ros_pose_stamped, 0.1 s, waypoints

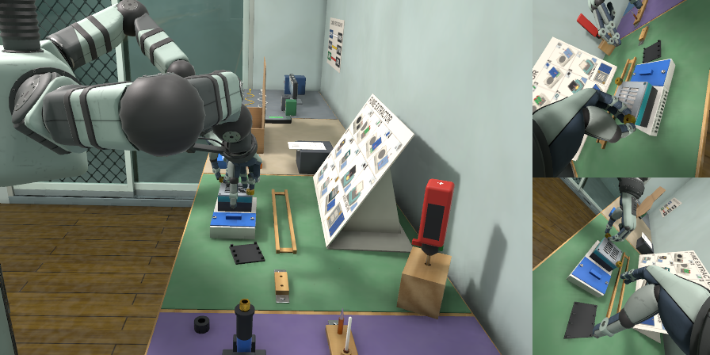R 394 -225 130, 1 0 -100, 72 69 1, 81, tips 13 -10 103, 20 90 104, 5 90 105, -8 34 55. L 451 -28 88, 0 0 -100, -48 88 0, 10, tips 13 -26 104, 20 -50 105, 5 -48 105, -8 -37 46. Base. Camera -9 -966 495, 49 79 -36, 85 -52 3
right_pose: {position: {x: 0.3944, y: -0.2252, z: 0.1300}, orientation: {x: 0.392, y: 0.920, z: 0.003, w: 0.002}}
right_gripper: {position: 0.0806}
right_thumb: {thumb_x: 0.0125, thumb_y: -0.0103, thumb_z: 0.1030}
right_index: {index_x: 0.0201, index_y: 0.0896, index_z: 0.1041}
right_middle: {middle_x: 0.0054, middle_y: 0.0895, middle_z: 0.1048}
right_ring: {ring_x: -0.0085, ring_y: 0.0339, ring_z: 0.0551}
left_pose: {position: {x: 0.4506, y: -0.0278, z: 0.0881}, orientation: {x: -0.248, y: 0.969, z: 0.001, w: 0.001}}
left_gripper: {position: 0.0104}
left_thumb: {thumb_x: 0.0128, thumb_y: -0.0262, thumb_z: 0.1042}
left_index: {index_x: 0.0205, index_y: -0.0504, index_z: 0.1054}
left_middle: {middle_x: 0.0054, middle_y: -0.0481, middle_z: 0.1053}
left_ring: {ring_x: -0.0084, ring_y: -0.0366, ring_z: 0.0463}
base: {forward: 0.0000, left: 0.0000, turn_left: 0.000}

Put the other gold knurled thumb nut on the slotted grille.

right_pose: {position: {x: 0.3939, y: -0.2249, z: 0.1294}, orientation: {x: 0.391, y: 0.921, z: 0.000, w: 0.001}}
right_thumb: {thumb_x: 0.0126, thumb_y: -0.0103, thumb_z: 0.1029}
right_index: {index_x: 0.0201, index_y: 0.0905, index_z: 0.1035}
right_middle: {middle_x: 0.0053, middle_y: 0.0897, middle_z: 0.1048}
right_ring: {ring_x: -0.0084, ring_y: 0.0339, ring_z: 0.0552}
left_pose: {position: {x: 0.4499, y: -0.0278, z: 0.0876}, orientation: {x: -0.247, y: 0.969, z: -0.002, w: 0.003}}
left_gripper: {position: 0.0000}
left_thumb: {thumb_x: 0.0138, thumb_y: -0.0399, thumb_z: 0.1002}
left_index: {index_x: 0.0185, index_y: -0.0427, index_z: 0.1023}
left_middle: {middle_x: 0.0054, middle_y: -0.0420, middle_z: 0.1022}
left_ring: {ring_x: -0.0083, ring_y: -0.0366, ring_z: 0.0462}
base: {forward: -0.0003, left: 0.0001, turn_left: 0.000}
